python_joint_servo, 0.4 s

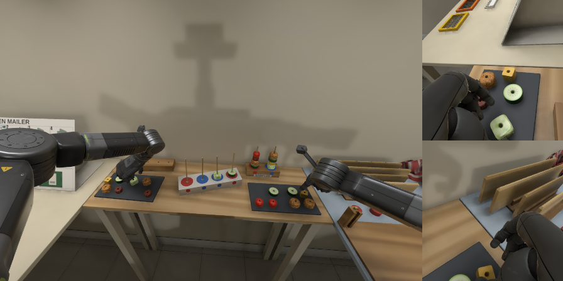R joints 77 50 -85 99 -141 80 -65, 577 -289 59, 28 19 -94, 58 -82 1, 29, tips 15 17 125, 15 77 125, 6 43 74, -10 40 66, -21 39 59. L joints 101 40 -122 76 76 -98 170, 525 430 58, 27 21 -94, 63 -78 0, 34, tips 15 -13 124, 15 -80 125, 6 -43 74, -10 -40 66, -21 -39 59. Torso joints 333. Base. Camera 90 14 546, 83 14 -54, 16 -99 0
right.servo_j([1.349, 0.875, -1.482, 1.721, -2.460, 1.392, -1.130])
right.gripper.move(0.029)
right.move_thumb(0.015, 0.017, 0.125)
right.move_index(0.015, 0.077, 0.125)
right.move_middle(0.006, 0.043, 0.074)
right.move_ring(-0.010, 0.040, 0.066)
right.move_little(-0.021, 0.039, 0.059)
left.servo_j([1.763, 0.707, -2.133, 1.324, 1.334, -1.711, 2.966])
left.gripper.move(0.034)
left.move_thumb(0.015, -0.013, 0.124)
left.move_index(0.015, -0.080, 0.125)
left.move_middle(0.006, -0.043, 0.074)
left.move_ring(-0.010, -0.040, 0.066)
left.move_little(-0.021, -0.039, 0.059)
torso.move(0.333)
base.move(0.000, 0.000, 0.000)

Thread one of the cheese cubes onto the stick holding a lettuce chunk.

right.servo_j([1.343, 0.979, -1.483, 1.782, -2.410, 1.185, -1.356])
right.gripper.move(0.028)
right.move_thumb(0.015, 0.016, 0.125)
right.move_index(0.015, 0.078, 0.125)
left.servo_j([1.763, 0.706, -2.133, 1.323, 1.334, -1.711, 2.966])
